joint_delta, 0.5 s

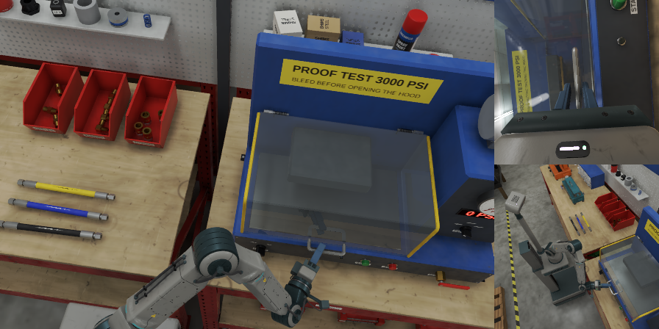R joints 46 48 -31 113 -41 -88 -57, 415 -531 163, 92 -40 0, 0 0 -100, 22. Torso joints 562. Camera -91 -307 1418, 53 3 -85, 14 -99 5

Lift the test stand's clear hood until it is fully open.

R502480490510484501509478
